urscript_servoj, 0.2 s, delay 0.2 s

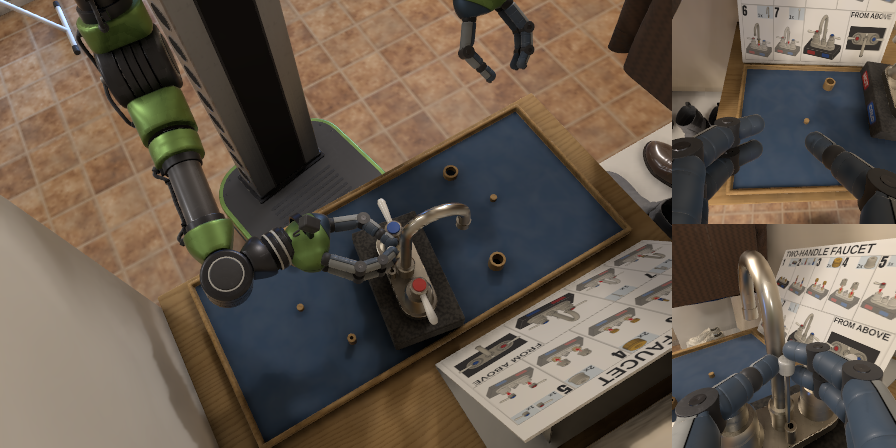R joints 17 9 68 80 -100 -11, 591 -137 172, 70 70 -14, 71 -71 4, 4, tips 0 -12 145, 12 8 146, -12 12 146. L joints 20 -15 118 -120 91 -137, 491 203 209, 74 -21 -64, -28 -96 0, 33, tips 0 26 146, 12 -24 147, -12 -24 146. Torso joints 804. Base. Camera 833 -324 914, -40 19 -90, 63 76 -12
servoj([0.2932, 0.1558, 1.1861, 1.3924, -1.7422, -0.1967]) # right
rq_move(246) # right
set_thumb([0.000, -0.012, 0.145]) # right
set_index([0.012, 0.008, 0.146]) # right
set_middle([-0.012, 0.012, 0.146]) # right
servoj([0.3534, -0.2610, 2.0581, -2.0974, 1.5903, -2.3987]) # left
rq_move(188) # left
set_thumb([0.000, 0.026, 0.146]) # left
set_index([0.012, -0.024, 0.147]) # left
set_middle([-0.012, -0.024, 0.146]) # left
set_torso([0.804])
set_base([0.000, 0.000, 0.0000])

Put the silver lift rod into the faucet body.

servoj([0.2947, 0.1581, 1.1694, 1.3855, -1.7364, -0.2359]) # right
rq_move(255) # right
set_thumb([0.000, -0.008, 0.143]) # right
set_index([0.012, 0.006, 0.145]) # right
set_middle([-0.012, 0.005, 0.143]) # right
set_base([0.000, 0.000, 0.0001])
